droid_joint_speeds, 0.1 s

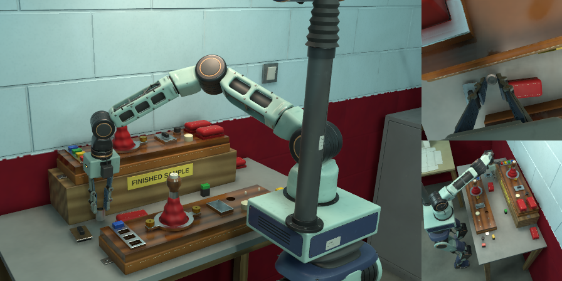R joints -15 64 47 74 -59 58 73, 536 399 69, 17 0 -98, 1 -100 0, 28. Torso joints 399. Base. Camera -780 907 751, 77 -55 -32, -57 -82 3

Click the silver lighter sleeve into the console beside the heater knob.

[0.51, -0.41, 0.28, 0.76, -0.08, -0.06, 0.17, 0.86, 0.008, 0.000, 0.000, 0.00]
